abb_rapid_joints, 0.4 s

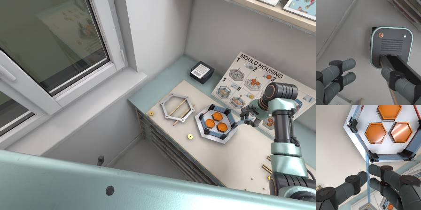R joints 15 21 89 22 -102 -21, 495 -366 161, 2 1 -100, 93 35 2, 0, tips 0 -9 145, 12 7 146, -12 7 146. L joints -55 1 136 0 -81 91, 131 240 107, 0 0 -100, 0 -100 0, 38, tips 0 28 146, 12 -27 147, -12 -27 147. Torso joints 930. Base. Camera 119 10 826, 51 8 -86, 15 -99 0
T_ROB_R: MoveAbsJ [14.9,21.4,88.7,21.8,-102.4,-21.1], vmax, fine, tool0;
T_ROB_R: g_MoveTo 0.0;
T_ROB_R: Set_thumb [0.0,-8.7,144.7];
T_ROB_R: Set_index [11.5,7.4,146.1];
T_ROB_R: Set_middle [-11.5,6.9,146.5];
T_ROB_L: MoveAbsJ [-55.2,1.1,135.9,0.5,-80.6,90.9], vmax, fine, tool0;
T_ROB_L: g_MoveTo 38.3;
T_ROB_L: Set_thumb [0.0,28.4,145.7];
T_ROB_L: Set_index [11.5,-27.0,146.6];
T_ROB_L: Set_middle [-11.5,-27.0,146.6];
Set_torso [929.9];
Set_base [0.0,0.0,0.0];

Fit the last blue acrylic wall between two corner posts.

T_ROB_R: MoveAbsJ [22.9,5.5,81.3,6.4,-102.7,-38.0], vmax, fine, tool0;
T_ROB_R: Set_thumb [0.0,3.6,138.6];
T_ROB_R: Set_index [11.5,-2.7,141.9];
T_ROB_R: Set_middle [-11.5,-3.6,141.8];
T_ROB_L: MoveAbsJ [-55.2,1.2,135.8,0.6,-80.6,90.9], vmax, fine, tool0;
T_ROB_L: Set_thumb [0.0,28.2,145.6];
T_ROB_L: Set_index [11.5,-26.8,147.0];
T_ROB_L: Set_middle [-11.5,-26.8,147.0];
